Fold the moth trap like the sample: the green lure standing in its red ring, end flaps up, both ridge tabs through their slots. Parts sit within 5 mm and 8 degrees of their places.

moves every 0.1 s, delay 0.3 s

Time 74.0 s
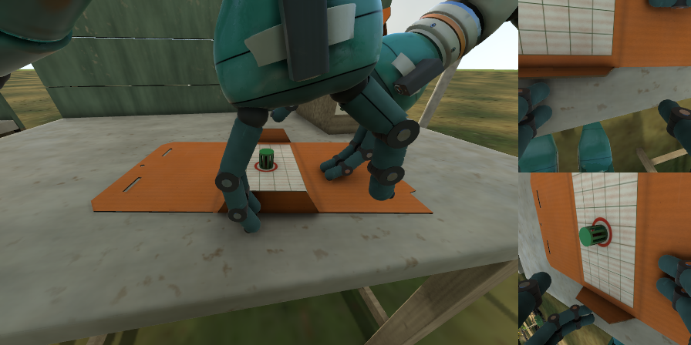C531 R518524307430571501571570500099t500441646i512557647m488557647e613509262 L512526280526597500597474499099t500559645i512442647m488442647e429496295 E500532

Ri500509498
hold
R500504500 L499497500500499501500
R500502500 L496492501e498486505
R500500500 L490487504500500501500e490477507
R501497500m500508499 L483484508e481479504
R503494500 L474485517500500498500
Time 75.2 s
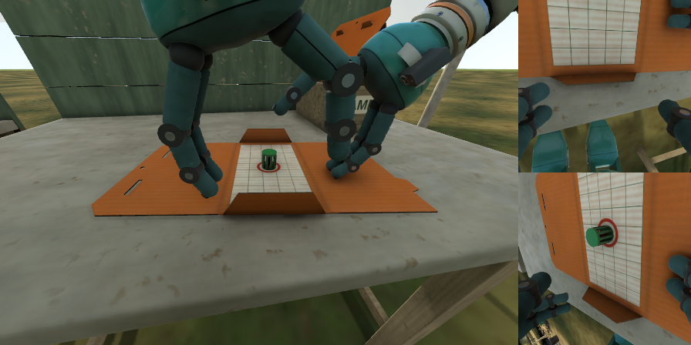C531 R519521307429571500571571500107t500441646i512565645m488566645e614508263 L500518285528596501596472500099t500559645i512442647m488442647e415487294 E500532

R527499507m500498500 L458500527500500489500
R527499507 L458503524500500487500
R528498507 L458505521500500485500
R527498508 L459505520500500485500
R524499507 L461506519500500485500
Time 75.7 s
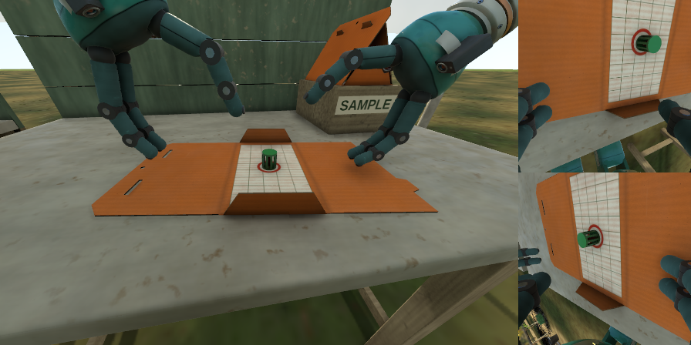C531 R531519310429571500571571500101t500441646i512558647m488559646e619505258 L477515302543590500590457500099t500559645i512442647m488442647e387486277 E500532

R521499506 L465506518500500486500
R515500504 L473505513500500489500
R509500502 L483503508500500493500
R505500501 L492502504
hold
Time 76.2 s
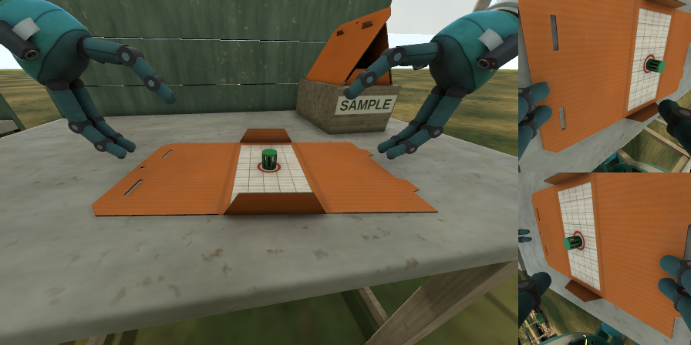C531 R544518314429570500570571500100t500441646i512558647m488558646e624501254 L456517314566575500575434500099t500559645i512442647m488442647e372489256 E500532

L500500500
hold
hold
L501500500500501500500e497490501
Le494478501
L500500500e493472501
